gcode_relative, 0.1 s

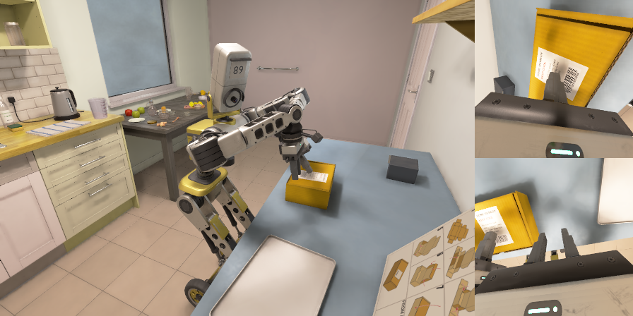R 427 -208 1021, 18 0 -98, 1 -100 0, 30. L 441 -29 954, 62 1 -79, -79 -2 -62, 0. Base. Camera 584 -982 1434, -40 82 -42, 90 43 -2

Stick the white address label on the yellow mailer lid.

T2 G91 G1 X-4.6 Y-0.1 Z-7.3
